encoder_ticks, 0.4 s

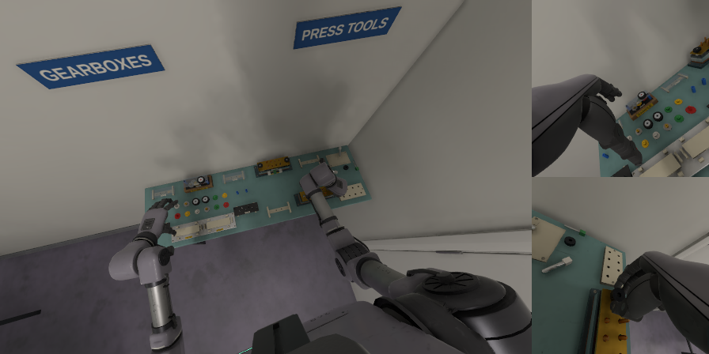R joints 2 6 79 -27 -98 117, 352 -417 85, 1 1 -100, -46 -89 -1, 20, tips 14 29 124, 22 65 125, 5 64 124, -12 43 56, -28 41 51. L joints -14 14 123 22 -58 -7, 435 276 231, 21 -9 -97, -94 24 -23, 96, tips 15 12 123, 26 -105 124, 5 -106 125, -16 -106 122, -40 -102 103. Torso joints 646. Base. Camera 212 -19 933, 34 -12 -93, -35 -94 0
2070,2114,2946,1745,937,3379,20,14,29,124,22,65,125,5,64,124,-12,43,56,-28,41,51,1887,2209,3450,2296,1383,1972,96,15,12,123,26,-105,124,5,-106,125,-16,-106,122,-40,-102,103,646,0,0,2048

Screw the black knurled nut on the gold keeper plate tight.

2149,2132,2861,1844,822,3584,20,14,28,124,22,65,124,5,63,125,-12,43,56,-28,41,51,1888,2209,3449,2297,1382,1972,96,15,12,123,26,-105,124,5,-106,125,-16,-106,122,-40,-102,103,645,0,0,2048
